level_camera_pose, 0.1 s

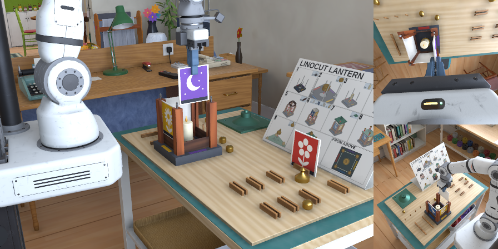R 10 261 1225, 0 100 0, 46 0 -89, 3. Base. Camera 1368, -1 33 94, 100 3 0
R503565556500600500546500411003 B500500500

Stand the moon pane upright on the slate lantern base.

R503566556500600500546500411000
